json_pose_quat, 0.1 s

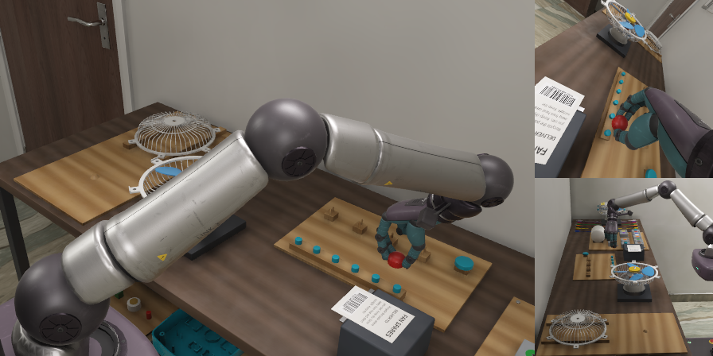R 575 -221 108, 1 0 -100, 13 99 0, 21, tips 15 28 124, 24 65 125, 6 64 125, -10 43 56, -22 42 51. Base. Camera -205 -542 751, 67 53 -52, 64 -77 3
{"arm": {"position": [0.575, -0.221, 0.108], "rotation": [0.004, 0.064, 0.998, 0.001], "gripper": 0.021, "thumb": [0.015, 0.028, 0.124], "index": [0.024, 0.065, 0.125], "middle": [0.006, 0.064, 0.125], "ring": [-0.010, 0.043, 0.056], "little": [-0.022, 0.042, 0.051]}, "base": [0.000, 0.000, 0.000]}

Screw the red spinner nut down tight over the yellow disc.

{"arm": {"position": [0.564, -0.155, 0.128], "rotation": [-0.002, -0.067, 0.998, 0.005], "gripper": 0.006, "thumb": [0.018, 0.050, 0.116], "index": [0.022, 0.053, 0.121], "middle": [0.006, 0.055, 0.122], "little": [-0.021, 0.042, 0.051]}}
